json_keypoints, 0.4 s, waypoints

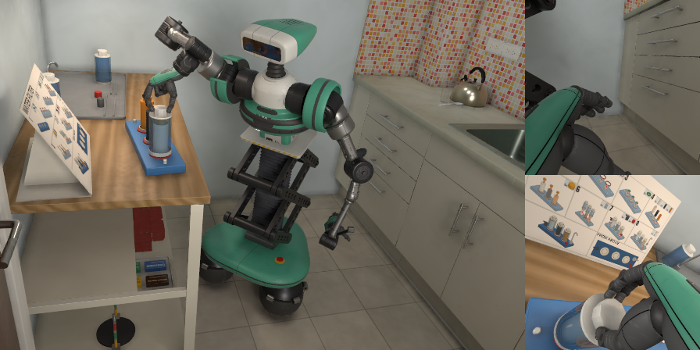R 557 -168 1038, 2 -1 -100, 46 -89 2, 36, tips 15 22 124, 24 71 125, 6 75 126, -10 42 56, -22 42 51. L -112 351 433, -77 31 -55, 60 63 -48, 96, tips 15 12 123, 21 -106 124, 4 -106 125, -13 -107 122, -28 -104 102. Base. Camera 1581 697 1532, -80 -38 -47, -48 87 12
{"right": {"points": [554.5, -167.0, 1157.6, 543.7, -143.2, 1037.1, 569.6, -193.3, 1038.1], "thumb": [15.0, 21.6, 124.3], "index": [23.6, 71.4, 125.1], "middle": [6.4, 74.7, 125.5], "ring": [-10.4, 42.1, 55.9], "little": [-22.2, 42.2, 50.9]}, "left": {"points": [-18.9, 312.9, 499.1, -76.8, 387.5, 405.0, -146.7, 313.8, 461.1], "thumb": [15.1, 12.0, 123.1], "index": [21.1, -105.7, 124.2], "middle": [4.0, -106.2, 125.3], "ring": [-12.5, -106.9, 121.5], "little": [-28.1, -104.4, 102.2]}, "base": [0.0, 0.0, 0.000]}

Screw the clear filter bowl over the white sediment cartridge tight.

{"right": {"points": [554.3, -167.2, 1158.2, 533.4, -145.1, 1037.9, 577.4, -190.7, 1038.5], "thumb": [15.2, 17.3, 124.4], "index": [23.6, 75.5, 125.1], "middle": [6.4, 77.3, 125.8], "ring": [-9.7, 41.6, 56.6], "little": [-21.8, 42.2, 50.7]}, "left": {"points": [-20.2, 312.3, 499.5, -77.5, 387.2, 405.3, -147.7, 313.4, 460.8]}, "base": [-0.4, -0.4, 0.000]}
